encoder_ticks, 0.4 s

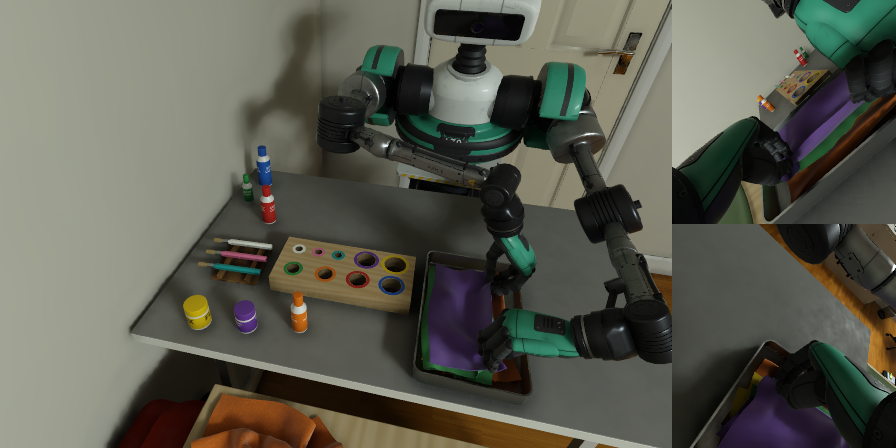R joints 108 5 -94 81 101 -70 -19, 460 127 43, 2 -32 -95, -6 95 -32, 0, tips 16 45 122, 22 57 125, 4 55 124, -13 51 121, -28 53 109. L joints 77 21 -32 45 95 -95 -83, 638 137 43, 1 -32 -95, 11 94 -32, 0, tips 15 -42 123, 21 -55 126, 4 -54 125, -13 -49 122, -28 -51 109. Torso joints 166. Base. Camera 1112 10 630, -75 -24 -61, -31 95 1
3272,2110,977,2973,3199,1256,1829,0,16,45,122,22,57,125,4,55,124,-13,51,121,-28,53,109,2927,2287,1679,2559,3124,971,1101,0,15,-42,123,21,-55,126,4,-54,125,-13,-49,122,-28,-51,109,166,0,0,2048

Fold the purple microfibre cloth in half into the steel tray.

3258,2127,984,2989,3194,1282,1820,0,17,57,117,21,46,121,4,52,123,-13,52,121,-28,54,109,2922,2297,1666,2590,3104,979,1137,0,17,-58,117,20,-43,121,5,-51,123,-13,-50,122,-28,-51,109,166,0,0,2048
